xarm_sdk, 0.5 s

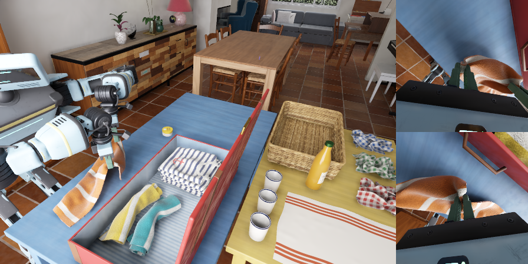R 500 97 108, 0 7 -100, 74 -67 -5, 8. L 401 246 107, 15 -7 -99, 71 -69 15, 10. Base. Camera 1101 -428 740, -34 77 -54, 90 43 4
right.set_servo_cartesian([500.1, 97.0, 108.2, -177.2, -2.9, 47.8])
right.set_gripper_position(59)
left.set_servo_cartesian([400.7, 246.0, 106.8, 171.4, -3.1, 46.0])
left.set_gripper_position(78)
base.move(0.0, 0.0, 0.0)

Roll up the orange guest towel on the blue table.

right.set_servo_cartesian([485.8, 39.0, 182.7, -174.3, -9.3, 32.4])
right.set_gripper_position(19)
left.set_servo_cartesian([431.3, 210.1, 179.4, 163.2, -8.9, 34.8])
left.set_gripper_position(44)
base.move(0.1, 0.2, 0.0)
